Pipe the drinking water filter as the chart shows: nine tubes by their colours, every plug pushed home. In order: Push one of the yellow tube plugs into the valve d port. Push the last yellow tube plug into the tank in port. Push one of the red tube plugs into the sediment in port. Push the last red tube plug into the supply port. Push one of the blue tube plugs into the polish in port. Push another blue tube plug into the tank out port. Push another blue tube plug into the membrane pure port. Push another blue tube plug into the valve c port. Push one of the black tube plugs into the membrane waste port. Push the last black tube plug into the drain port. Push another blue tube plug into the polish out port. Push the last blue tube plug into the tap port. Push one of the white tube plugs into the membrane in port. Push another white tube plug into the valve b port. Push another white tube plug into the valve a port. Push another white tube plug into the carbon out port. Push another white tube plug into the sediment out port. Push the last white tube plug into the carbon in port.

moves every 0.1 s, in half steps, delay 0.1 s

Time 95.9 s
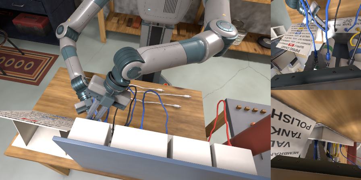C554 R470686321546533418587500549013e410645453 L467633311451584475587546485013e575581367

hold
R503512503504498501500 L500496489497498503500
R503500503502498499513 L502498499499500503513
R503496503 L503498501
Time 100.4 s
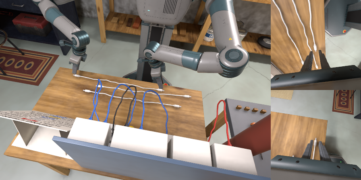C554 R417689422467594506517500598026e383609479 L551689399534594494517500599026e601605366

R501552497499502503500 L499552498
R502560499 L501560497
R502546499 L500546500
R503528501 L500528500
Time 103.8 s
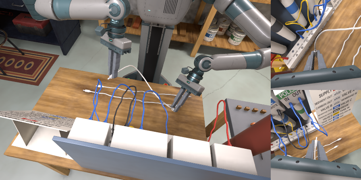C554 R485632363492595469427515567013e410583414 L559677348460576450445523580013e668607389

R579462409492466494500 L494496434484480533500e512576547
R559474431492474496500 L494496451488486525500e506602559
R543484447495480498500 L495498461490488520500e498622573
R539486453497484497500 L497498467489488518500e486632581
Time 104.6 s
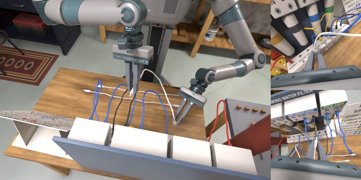C554 R506624338506593465411521541013e427579401 L557676329450554433426513566013e668641411

R567498411494472496500 L500502441485480529500e387640601
R576506395494468496500 L499504430483478531500e366630595
R578520390492472496500 L501510423485478531500e363604569
R571534395493480498500 L498512422489482523500e375572537
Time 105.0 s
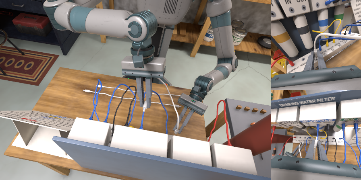C554 R518624321514592465406524524013e438579394 L558676318449540424418505557013e652665428

R550544419 L496514434492488513500e401544509
R530546447496496499500 L491512450e424526495
R512534475 L490508472499498503500e451512492
hold
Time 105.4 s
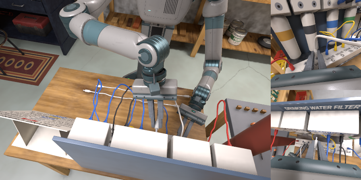C554 R526632307517592464405525517013e452583388 L558679307452533419414500551013e635674433

L494498500
hold
hold
hold
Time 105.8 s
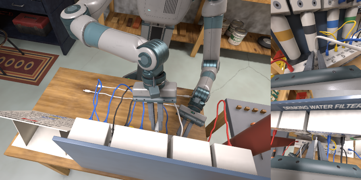C554 R526633306517591463405525517013e453584388 L557679306451533419414500551013e632675433

hold
hold
R497498503 L494496502
hold
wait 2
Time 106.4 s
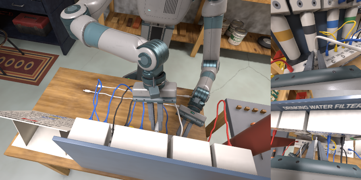C554 R526633306517591463405525517013e452584388 L556679306451533419414500552013e631675432

hold
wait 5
R498498494 L501506502
R497500486502500499500 L503514501
R496500482 L503520501
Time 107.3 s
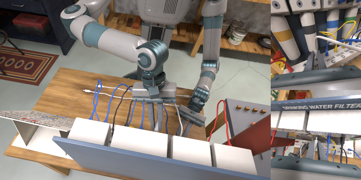C554 R526633306517591463405525517013e453584388 L556680306451533419414500551013e631675432

R498500482 L501518502e485508505
R496498482498500501500 L499518503501500497500e477510508
R495496480 L499518504e475510509
R494496477496500499500 L501522502503498497500e484506503
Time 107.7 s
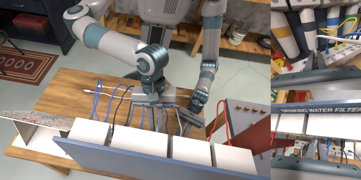C554 R526634303518592464405525517013e455584388 L556683306451533419414500552013e630676434

R493498473494502500500 L501528502e490502501
R493498475492502501500 L501532502508500497500e495500498
R493498473 L501534504509500495500e496500495
R494498477
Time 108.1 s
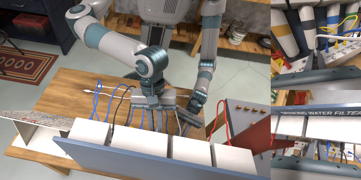C554 R525634300518591463405525517013e457584387 L556685306452532419414500551013e628677435

L501528504
hold
hold
R495498480492502501500
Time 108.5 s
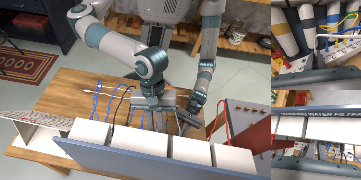C554 R525634300518592464405525517013e458584387 L556686306452533419414501551013e627677434

R495498487494502500500 L501516504506500498500
R497496497498500501500 L501504502502500499500
R499496503500500500513 L501498502500500500513
hold
R499498504 L501494502500500500500
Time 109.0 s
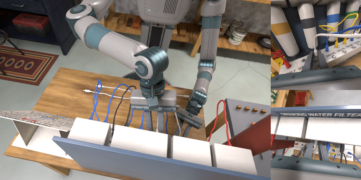C554 R525633299518592464405525517027e458584387 L557687306452533419414500551026e627677435

hold
R492486513 L505490515
R485466531 L516484535
R469448557 L526478557502504495500
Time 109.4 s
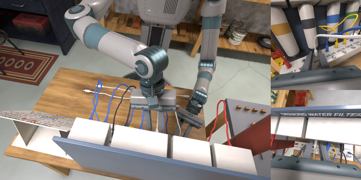C554 R525633300517592464405525517026e457583387 L557686307452533419414500551026e628678435

R454446586500502500500 L529472570509512482500
R436456609503512501500 L525472572513518470500
R426472623505526502500 L517474566518524462500
R423490631508538504500 L511480562521528457500
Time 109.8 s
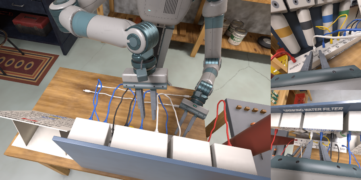C554 R517624315516591463405525521026e443580392 L562681318451543424418507557026e637676439

R421504631508546506500 L510484560522528454500
R421514631510550505500 L511490562522528454500
R419522632510552505500 L509492563522530454500
R419530632510552505500 L509494563524530454500
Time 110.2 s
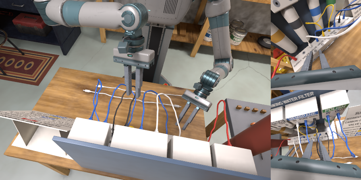C554 R503625338503593463414521546026e429579399 L564679328454564438432519571026e648668429

R418538628511552507500 L509496563524530454500
R416550623511552507500e448498539 L511498562524528454500
R414560617511552507500e447500542 L515500561524528454500e496470446
R410568607511552507500e448494546 L515500561524528454500e489452426
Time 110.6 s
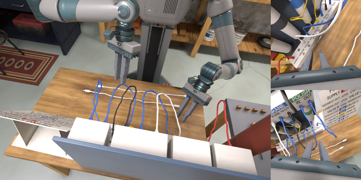C554 R489632359490594469432516572026e418580407 L566679339465582455452526584026e652659417

R409578597511552507500e449504547 L513500563524530454500e493438418
R405586586511552507500e449522549 L513500561523530452500e499422405
R403592574508550506500e451540553 L515500561524528454500e494416409
R400596566508550506500 L515500561524528454500e486416412
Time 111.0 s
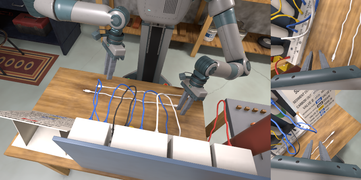C554 R473646376478595479457510590026e409580415 L568679350484594471474525594026e651650404

R398596559508550506500 L515500561524528454500e475418416
R400600554508552506500 L513502561524528454500e464422420
R402602547509550507500 L513504561524528454500e455426425
R406606541506548506500 L511510557522528454500e447432432
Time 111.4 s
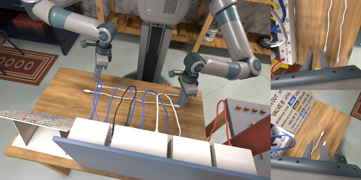C554 R456663386471595492487504599026e400589426 L571680360507598484496516599026e647636390

R413608537506546506500 L510520554521526457500e440440438
R430602529504538505500 L508534542519522464500e444452449
R452592521503526503500 L506546530514516474500e457468466
R474566511 L506544517509508484500e474482481
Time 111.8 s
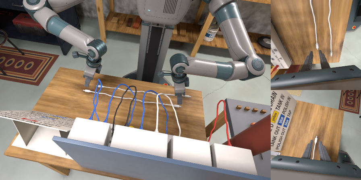C554 R441682392467594504513500599026e396598435 L572684368530595493514503599026e638625379

R489536506501504502500 L503528509e487492492
Le497496497
hold
hold
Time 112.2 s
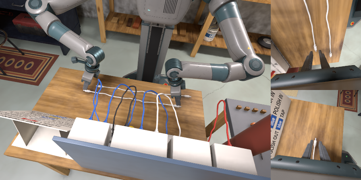C554 R438689392466594506516499599026e396602437 L573689370534594495516500599026e634623377

hold
hold
R504498501 L503500501
L504500501
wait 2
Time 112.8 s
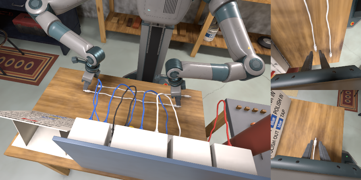C554 R439689392466594506516499599026e396602437 L573689370534594495516500599026e634623377

hold
R502526499498502501500 L503526501e500490494
R501552497 L502552499e497484491
R502560499 L502560499e494482489
R502546499 L500546500499500503500e494488494
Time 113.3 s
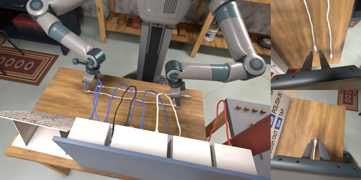C554 R439693392466594506517500599026e397604436 L573693370534594494516500599026e634621376

R503528501 L501528502
R503516501 L501516502
hold
hold
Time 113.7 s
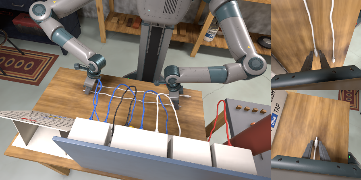C554 R439700392466594506517500599026e398607436 L573700369534594494516500599026e634620376

hold
R501498502500500500474 L503500501500500500474
hold
hold
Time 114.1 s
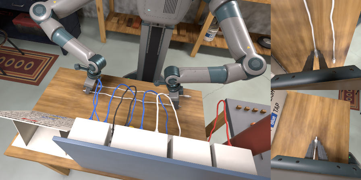C554 R439700392466594506517500599014e398607436 L573701369533594494516500599013e634620376

L501498502
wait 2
R510466499497496499500 L503472501498496505500
R521434495497490499500 L504448501493492511500
R544400487494480496500 L511430500489486523500
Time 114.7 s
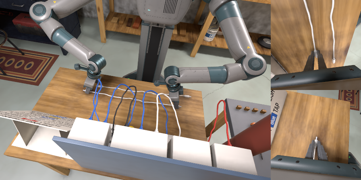C554 R439700392466594505517500599013e398607436 L573700369533594494516501599013e634620376

R565386480494470496500 L519430500484480533500
R584380473492464494500 L528434495480474539500
R594380467492460494500 L535436490478472541500
R599386463492458494500 L540442486478470541500
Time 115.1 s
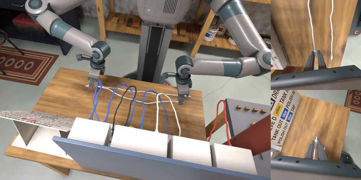C554 R449681388469595496501504600013e398600432 L575688369517598488504511599013e648615379

R603390460492458494500e539448436 L544446480479472543500
R606392459491458493500e548444432 L543454470477472544500
R608394458491458493500e553440433 L538460457477472544500
R609396456491456493500 L523472445477470544500
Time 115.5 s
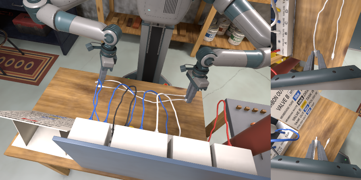C554 R466662381475595484476510596013e404591421 L583678365495597477482522596013e670610391

R608398452491456493500 L507484436477472544500
R608398445491456493500 L493494432475472543500
R606402440491458493500 L486498431475472543500
R605408430491458493500 L481500433475472543500e519526538
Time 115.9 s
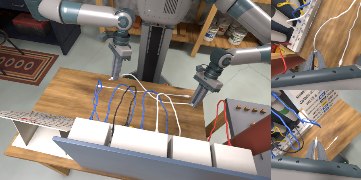C554 R486644372484595473452516586013e414580411 L585675354476589462459526587013e683609404

R603418418490458491500 L480502431475470545500
R602434403489456491500 L478502431475470545500
R595450397489458491500 L479502433477472542500
R579468409489464493500 L481502445480478534500
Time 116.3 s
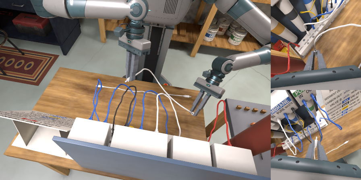C554 R504629358497594466432523570013e425573402 L582675342463574444438524574013e685615410

R559480427492474494500 L484500459485482529500e486560526
R545488442494478496500 L485500469487486524500e480580539
R541490448494480496500 L486498473488486521500e467612558
R544492443494480496500 L487498469486486522500e447644578
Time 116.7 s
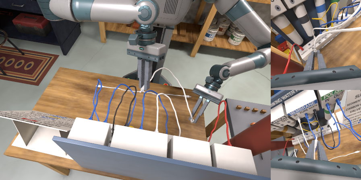C554 R516625343506593463421528555013e433572397 L579676333457561433425518564013e684625415

R550494436492478496500 L489498463484482522500e420666593
R555496428492476496500 L493502460485480524500e396670602
R561498419492472494500 L492504452484478527500e367666599
R569504406491468493500 L489504438483476531500e338656588
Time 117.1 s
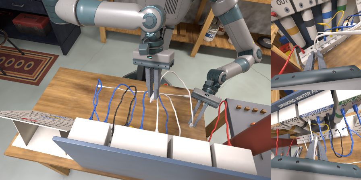C554 R525624331513591461415531543013e440573393 L577676327455550426418511556013e673650430

R576512395491464493500 L484506425483476529500e322632562
R575524393491468493500 L479510414486482522500e338590516
R568532404492474494500 L476512413e368552478
R547542429492484496500 L476512426e404524461
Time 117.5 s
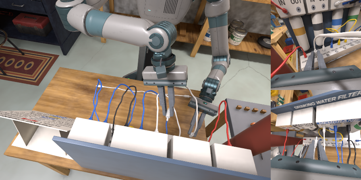C554 R538626314525589462410535524013e452577388 L575677314458535416411501545013e647673441

R529540454 L479510446e440508462
R510528480 L484504472
hold
hold
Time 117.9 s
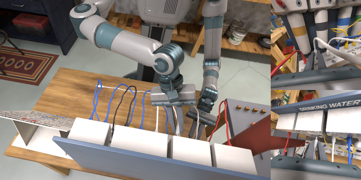C554 R545633303529588461409537516013e461582386 L572680303459533415410500544013e634676436

hold
hold
hold
hold
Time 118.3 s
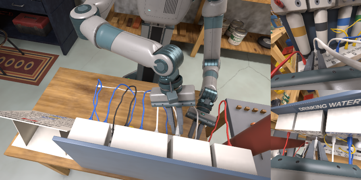C554 R544633303529587461409537516013e461582386 L571680303459533415410500544013e634676436

R497496503
R495496504 L497496503
hold
hold
hold
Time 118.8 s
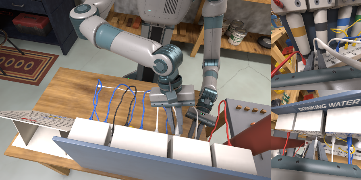C554 R544633303529587461409537516013e461582386 L571680303459533415410500544013e634676436

hold
hold
hold
hold
hold
R499498504
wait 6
R498500494 L498506501
R499502485 L498514501
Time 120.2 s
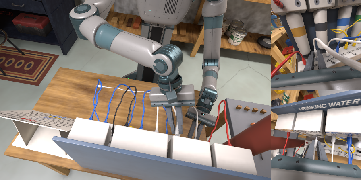C554 R544633303529587461409537516013e461582386 L571680303459533415410500544013e634676436

R498502482 L498518501
R498500482 L499516503e485506505
R496498482 L499516503e479508507
R493498481498500501500 L499518504e477510508
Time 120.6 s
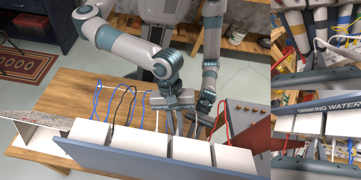C554 R544634300529588461409537516013e463582385 L571683303459533415410500544013e633676436

R494498477496500501500 L499524503502500499500
R493498473494502502500 L499530503506500498500
R493498473 L499530503508500497500
R494498470492504501500 L499534503
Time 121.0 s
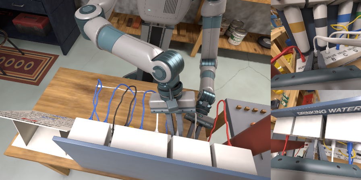C554 R544634298528588462408537516013e466582385 L571685303459532415410500544013e630678438

L499534503
L499526503508500497500
hold
hold
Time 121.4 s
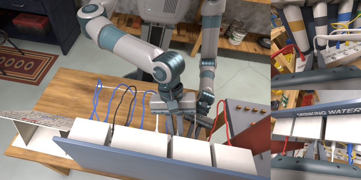C554 R543634297528588461408536516013e467582385 L571686303459532415410500543013e630678438

hold
R497498491497500499500 L499512503504500499500
R498498501499500498513 L499500503502500499513
R499498503 L499498503
R501500508500500500500
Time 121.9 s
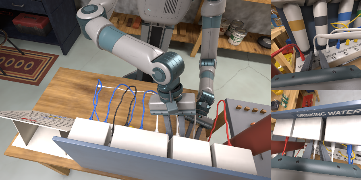C554 R543634296529588461409537516026e467582385 L571687303459533415410500543026e630678438

L499494503500500500500
R497492510 L500492506
R487474524 L509486525
R475458543500504500500 L519478548499502498500
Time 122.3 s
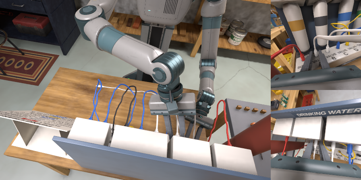C554 R543634297528588462408537517026e466582385 L571686303459533415410500544026e630678439

R456448575503512501500 L524472576504506492500
R443454603506524504500 L526472593509512482500
R431470624508534506500 L522478594515518471500e589470512
R428486633509540507500 L518488587521524463500e596456484
